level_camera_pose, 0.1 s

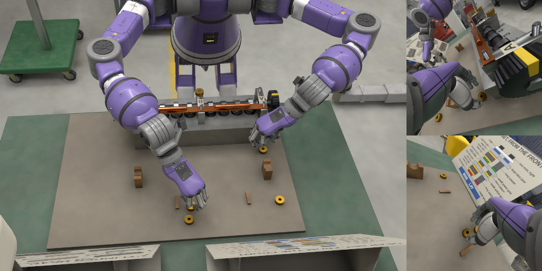R -21 940 587, -1 100 0, 70 0 -71, 35, tips 14 22 125, 24 72 125, 6 72 125, -10 40 66. L 197 939 787, 0 100 0, 97 0 25, 35, tips 15 -22 124, 24 -72 126, 6 -72 125, -10 -40 66. Base. Camera 1001, 1 76 65, 100 -1 0
R495735397499600500570500429035t500500500i500500500m500500500r500500500 L549735447500600500597500525035t500500500i500500500m500500500r500500500 B500500500

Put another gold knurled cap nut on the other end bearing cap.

R495736397500600500571500429034 Lt500501501r500500499
